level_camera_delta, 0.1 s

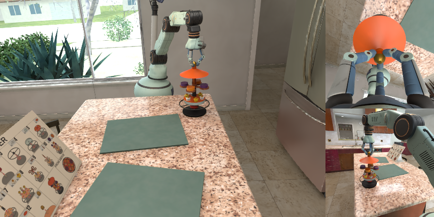R 160 364 1371, 0 100 0, -100 0 3, 20, tips 0 -18 145, 15 7 145, -16 10 145. Base. Camera 1590, -3 42 91, 100 6 0

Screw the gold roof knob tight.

R500500500500507500485t500521488i471491482m524481482
